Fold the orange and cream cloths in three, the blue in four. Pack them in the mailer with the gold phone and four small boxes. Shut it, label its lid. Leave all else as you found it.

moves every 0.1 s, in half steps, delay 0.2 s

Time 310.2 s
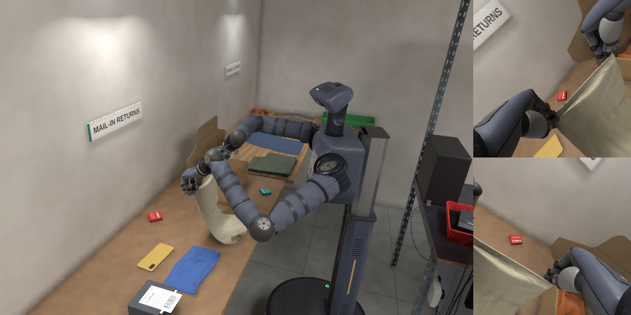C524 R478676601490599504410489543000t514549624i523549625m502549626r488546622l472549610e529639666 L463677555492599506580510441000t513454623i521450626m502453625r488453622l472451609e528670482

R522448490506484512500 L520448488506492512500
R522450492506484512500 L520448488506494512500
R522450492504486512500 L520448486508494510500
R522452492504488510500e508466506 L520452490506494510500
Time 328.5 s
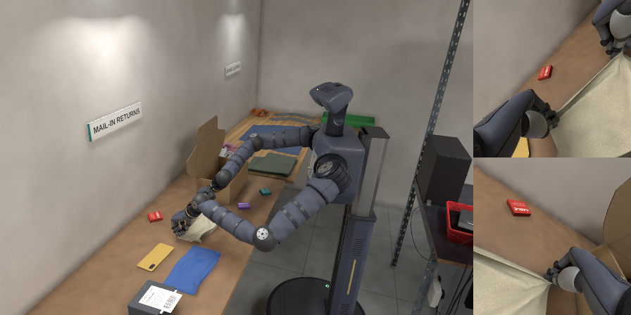C524 R467730606499600502418498557000t514551623i523549625m502548626r488546622l472549610e529664659 L450730557498600501584502445000t513453623i521450626m502453625r488453622l472451609e532688492

Rt501482501i499513500m501513499r499515500l500516500 Lt501518502i500488500m501484501r499479502l500483500
Rt502482501i499511500m501513500r500510500l500512500 Lt502521502i500485500m500485501r500485500l500486500
Rt502478501i499508499m502514500r501507499 Lt501516502m501488501r501492499l501492499
R500500500498500500500t501488500i499507499m501507500r501505500l501504500 Li499494500r501497499l501495499
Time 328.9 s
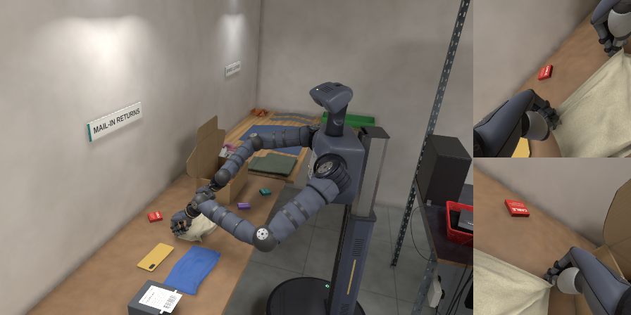C524 R466730607499600502417498556000t514543623i522555626m503557625r487558622l472561610e529664660 L450730557498600500584502445005t514462623i521443625m503442625r486438623l471439610e532688492

Rt500495501m501502500
Rm500499500r500503500 Lm500499500
L502498502
hold
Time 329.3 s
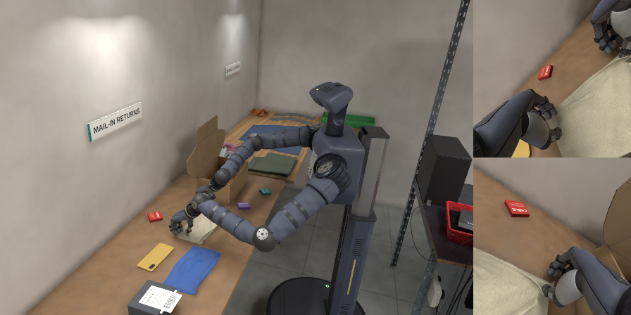C524 R466730607499600501417499556022t516528624i521564625m504565625r488564622l473566610e530664660 L450730557498600500584502445024t515473624i521434625m504434626r487433622l472432609e532688492

hold
hold
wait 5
R500486498 L500486500e496488494
R500472498 L500474498
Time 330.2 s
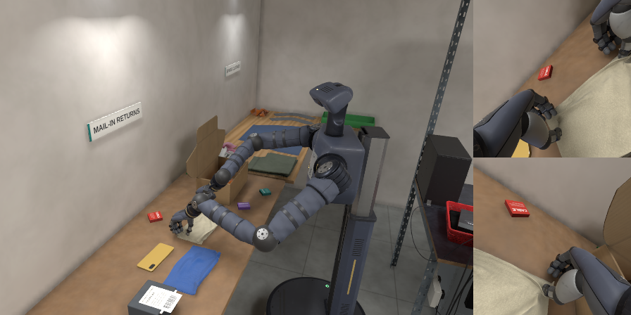C524 R466730607499600501417499556021t516529625i521564625m504565625r488565621l473567610e530664660 L450730557498600500584502445025t515473624i521434625m504433626r487433622l473431609e532688492

R500466500 L500466498
R500468500 L500470500
R500468500 L498468500
R502468498500498500500t499499500i500502501m500502500r500502500l500502500 L500468498t500501500i500498500m500499500r500499500l500498500
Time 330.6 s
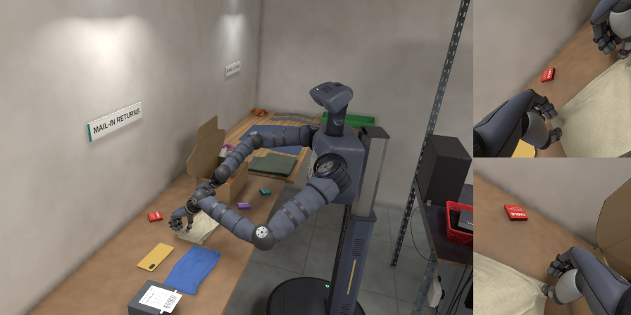C524 R466724607499600501417498556021t516529625i521564625m504565625r488565621l473567610e529661661 L450724557498600500584502445025t515473624i521434625m504433626r487433622l473431609e531685491

R514460496500492500500 L506468488
R524452492500486500500t500497499i500504500m500503500r500504500l500504500e502468524 L510470478t500503500i500497500m500497500r500497500l500497500
R530450491500482500500 L511468472
R530452489500480500500t500497500m500502500 L511470472t500503500i500497500m500497500r500497500l500497500
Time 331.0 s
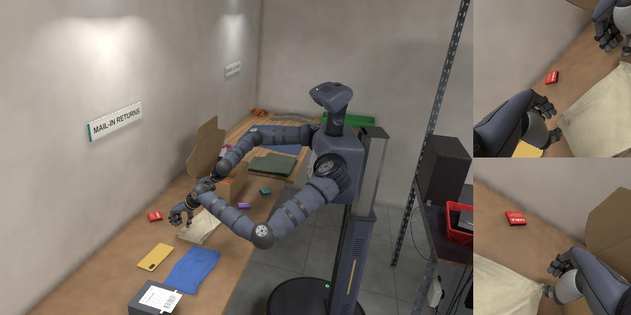C524 R469715606499600501414498552024t515528625i521566626m504567625r488567621l473569610e529656664 L451717554498600500584502445027t515474624i521432625m504432626r487432622l472429609e531682488

R530452489500482500500t500497500i500503500m500503500r500503500l500503500 L511470474t500502500m500498500
R530452489500482500500t500495500i500504500m500504500r500504500l500504500 L511470474t500503500i500497500m500497500r500497500l500497500
R530452491502482500500 L511470474502500498500
R530452491500482500500t500496500i500503500m500503500r500503500l500504500 L511470474t500504500i500497500m500497500r500497500l500497500
